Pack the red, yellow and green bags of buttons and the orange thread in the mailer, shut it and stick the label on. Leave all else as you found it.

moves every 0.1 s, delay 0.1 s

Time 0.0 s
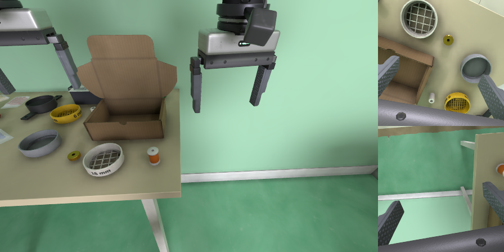C538 R518541317500600500402500479110e587498298 L427535324500600500402500479110e398492259 E488538

hold
E510500
E536499
E569498
E595498
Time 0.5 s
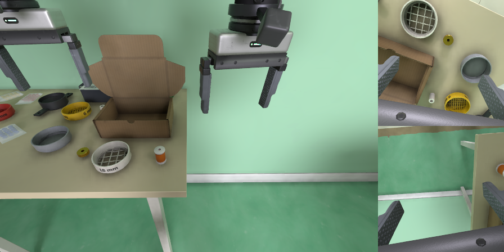C538 R525541315500600500401500487110e592498291 L435535330500600500401500487110e401492267 E492538

E604498
E591498
E560498
hold
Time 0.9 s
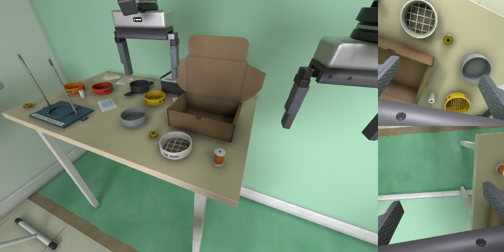C537 R558541298500600500404500528110e609498248 L481535347500600500404500528110e425492303 E516537

hold
hold
hold
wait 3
R500496500e500496500 L500496500e500496500
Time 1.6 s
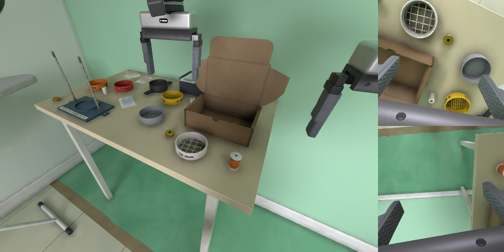C537 R563542294500600500406500534110e611498241 L489536348500600500406500534110e430493308 E520537

R500489500e500489500 L500489500e500489500
R500482500e500482500 L500482500e500482500
R500476500e499478500 L500476500e501478500
R500473500e499477500 L500473500e501477499
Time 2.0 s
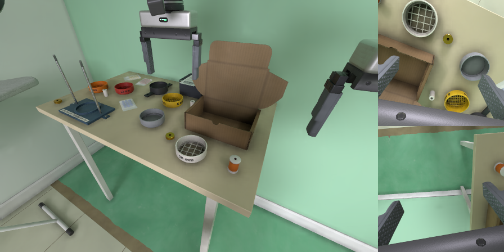C537 R563541294500600500406500534110e611498241 L489535348500600500406500534110e430492308 E520537

R500477500e500479500 L500477500e501478500
R500480500e500479500 L500479500e500479500
R500480500e500479500 L500480500e500480500
R500479500e500480500 L500479500e500480500
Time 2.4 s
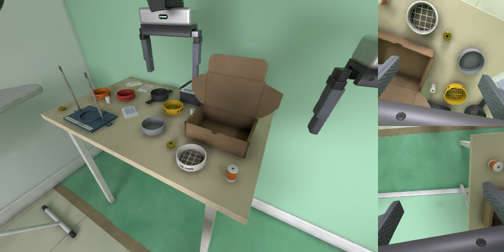C537 R563540294500600500406500534110e610498240 L489534348500600500406500534110e431492308 E520537

R499480500e500480500 L500480500e500480500
R500483500e500481500 L500483500e500481500
R500488500e501483500 L500489500e498483501
L500495500
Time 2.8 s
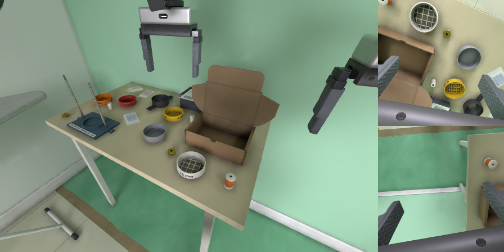C537 R563540294500600500406500534110e610497240 L489534348500600500406500534110e431492308 E520537

hold
hold
hold
hold
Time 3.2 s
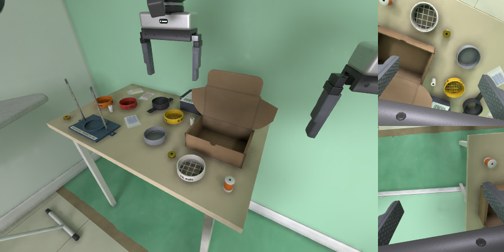C537 R563542294500600500406500534110e611498240 L489536348500600500406500534110e430493308 E520537

R502500503500510500500
R505502507501521501500
R507503511501531501500
R509503514501538502500
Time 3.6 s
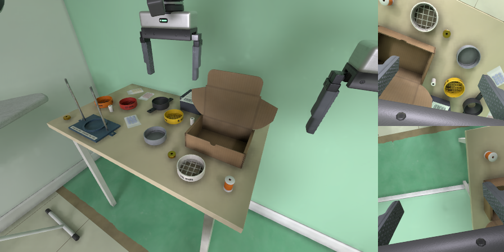C537 R564542295499600501412499548110e611498240 L489535348500600500406500534110e430492308 E520537

R509503515501542502500e498495499
R509504514501543502472e497494499
R509504514500543503500e497495500
R509503515500543503500
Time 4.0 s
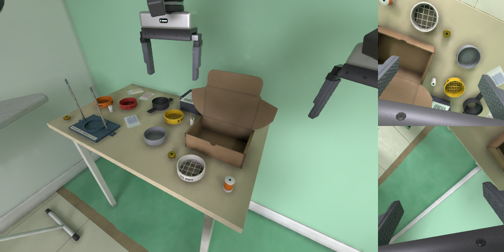C537 R568544301498600503456497590106e610497240 L489536348500600500406500534110e430493308 E520537

R509503515500542503500
R509504515500542503500
R510504514500543503500e496496501
R509504514500543504500e495495501
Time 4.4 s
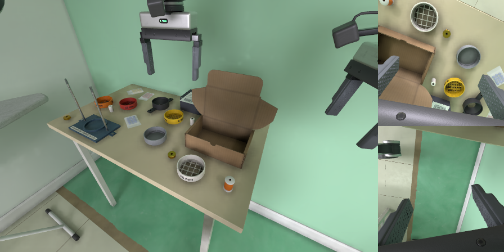C537 R572545308495600505519496598082e609496242 L489536348500600500406500534110e430493308 E520537

R509503514499542504500e496496503
R510503515499542504500e496497504
R509504515499543505500e496498504
R509504515498543505500e495498505
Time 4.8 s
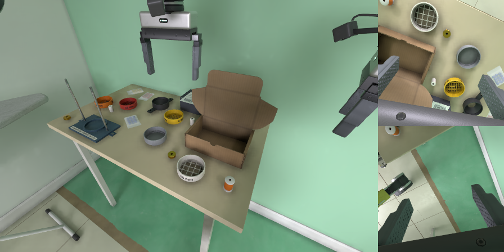C537 R576547314493599507574500567082e607494243 L489536348500600500406500534110e430492308 E520537

R510503514498542505500e495498506
R509503514498542505500e495498505
R509504515498542505500
R509504515498542506500e498505508
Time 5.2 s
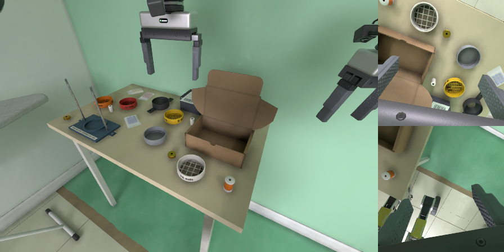C537 R580548320490599510599509509082e604493245 L489536348500600500406500534110e430493308 E520537

R510504514497542506500e499506508
R510503514497542506500e498505508
R509503515497542507500e499507509
R509504515496542507500e498507509
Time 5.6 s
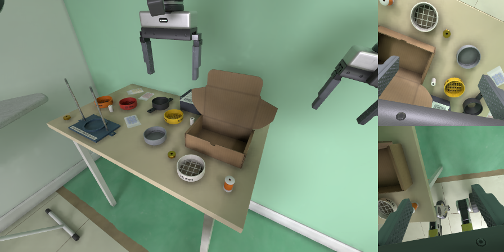C537 R584550327488599512584516448082e603495249 L489535348500600500406500534110e430492308 E520537

R509504514496542507500e497506510
R509504514496542507500e498508509
R510503515496542507500e497508510
R510504515495542508500
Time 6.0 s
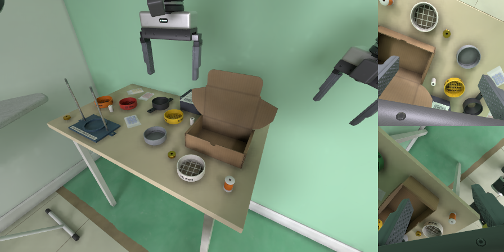C537 R588552333486598515535519408082e603498253 L489535348500600500406500534110e430492308 E520537

R509504514495542508500e496509511
R509504514495542508500
R509503515495542508500
R509503515495540509500
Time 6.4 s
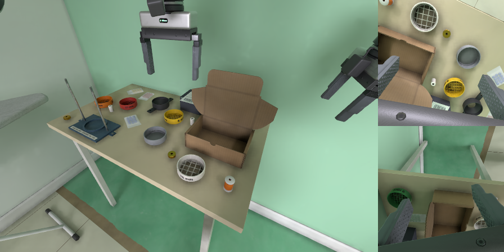C537 R593553339484597517471512405082e600502258 L489535348500600500406500534110e430492308 E520537

R507503512496532507500e495509509
R506502508497523505500e499510506
R503501504499512503500e500505503
R501500501500504501500
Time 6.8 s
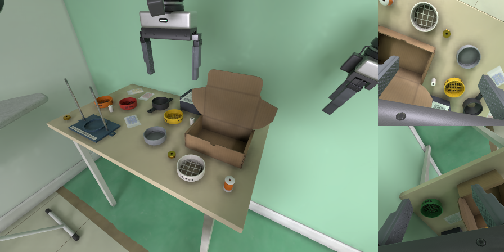C537 R596554344482597519429501429082e598506262 L489535348500600500406500534110e430492308 E520537

hold
hold
R496501491500498499500
R492503481499495497500
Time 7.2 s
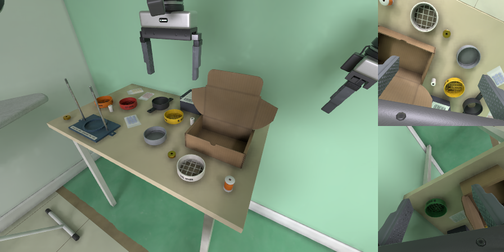C537 R596554345482596519427500432082e598506263 L489535348500600500406500534110e430492308 E520537

R486504466499492496500
R481506453498489495470
R478507445498487495500
R476508444498486495500
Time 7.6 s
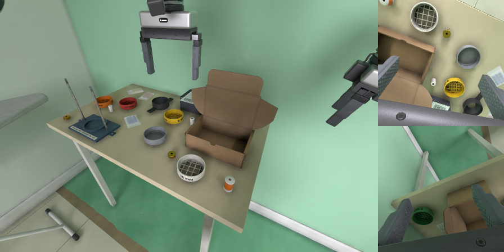C537 R590556331486598516435503424078e606500250 L489535348500600500406500534110e430492308 E520537

R476508444497485494500
R476508443496485494500
R476508443496486495500
R477508443496486495500e507495473
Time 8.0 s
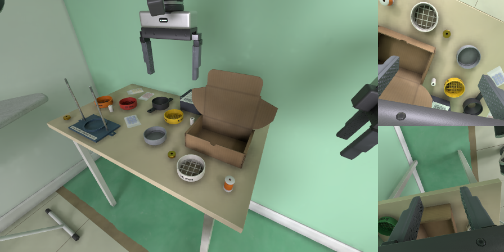C537 R580560307492599510453505412052e612496235 L489535348500600500406500534110e430492308 E520537

R477507443496486496500e505495475
R477507444496486496500
R479507449496487496500
R482506456496489497500
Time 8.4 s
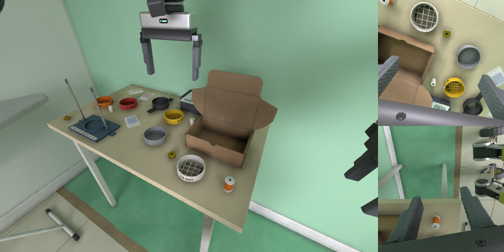C537 R570563282497600505472504404052e615495224 L489536348500600500406500534110e430493308 E520537

R488504469497492498500
R493502482498496499500
R497501492498498499500
hold
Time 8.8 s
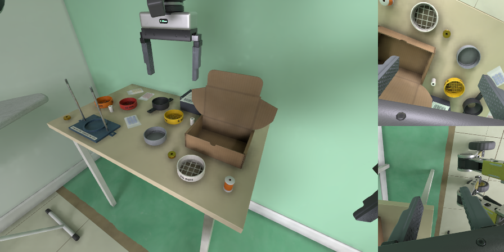C537 R564565268500600501484501401052e616495220 L489536348500600500406500534110e430493308 E520537

hold
hold
hold
L502501500500500499500
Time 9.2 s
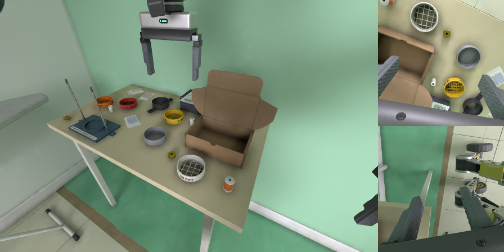C537 R564565267501600500485500401052e615495220 L489536348500600500406500534110e430493308 E520537

L505501500500500497500
L509502499499500495500
L512502498499500493500e498501500
L516502498499500490500e497500499
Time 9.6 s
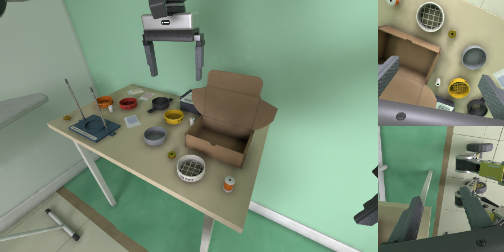C537 R564565268501600500485500401052e615495220 L492536348505600499406505534110e430493309 E520537

L519501497499499488500e496501499
L522501497498499487500e496503500
L525500497498498485500e495503500
L528498496498497482500e494503500
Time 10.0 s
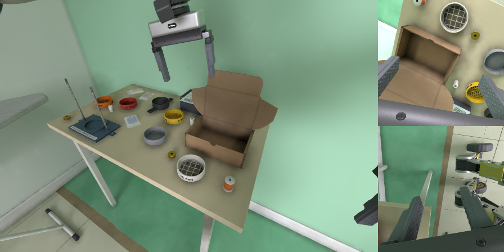C537 R564565268501600500485500401052e615495220 L501537346523597497408523533110e429494309 E520537

L530494496497496480500e493504500
L531490496496496479500e493504500
L532487497495494478500e493505501
L532484498494492476500e492505500
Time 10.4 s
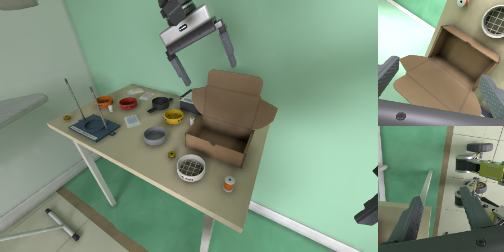C537 R564565268501600500485500401052e615495220 L514534345551586495418551525110e426495309 E520537

L531480501494491475500e491506500
L528475504493489474500e491506500
L524472507492487473500e490506499
L520470511491485473500e490506499
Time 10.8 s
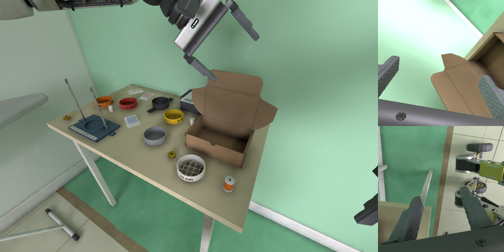C537 R564565268501600500485500401052e615495220 L527524345580560497441580507110e423497309 E520537

L515467516489483473500e491506500
L508467522488481474500e490507500
L501469527487479474500e490508499
L493472531487477475500e490508499
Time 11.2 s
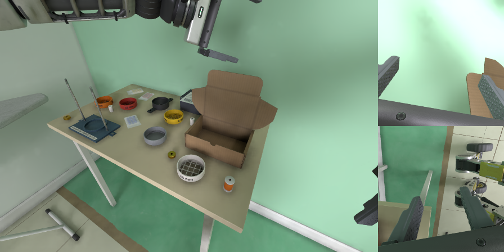C537 R564565268501600500485500401052e615495220 L533510353596525515478596481110e419500308 E520537

L485478536485476476500e490507498
L479483538484475477500
L478490538483473481500
L489491530484476486500e507492500
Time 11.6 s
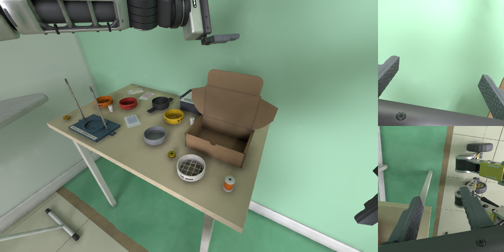C537 R564565268501600500485500401052e615495220 L526501369588500547522588459110e415503308 E520537

L504492518486481492500e518484501
L512497510487484496500e524480501
L512503506486485500500e525479499
L510508503486486502500e526479497
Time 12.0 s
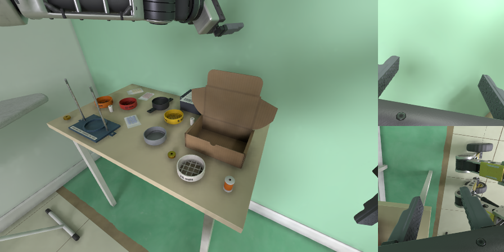C537 R564565268501600500485500401052e615495220 L527500376572504570544575450110e421497308 E520537

L508514500485486504500e526480495
L502518501484483506500e526483495
L490520507483478506500e524489498
L479522513482475504500e520497503
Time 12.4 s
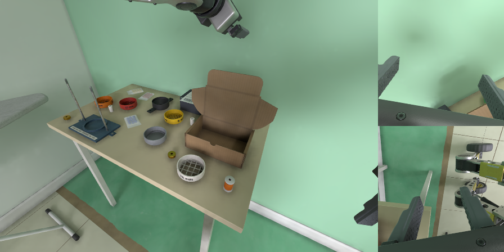C537 R564565268501600500485500401052e615495220 L529506377552525581552566446110e432489306 E520537

L473525512482475503500e517503506
L470527507480475501500e514506507
L466531501475473497500e509509508
L461536496471470491500e502513510
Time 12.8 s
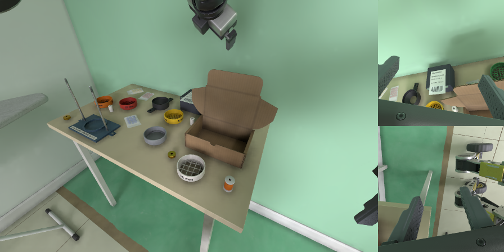C537 R564565268501600500485500401052e615495220 L517517381519552583570552452110e439489308 E520537

L459540491468468486500e496516510
L461539485467468485500e492517509
L466534480468470487500e492517509
L472528476470473489500e492516508
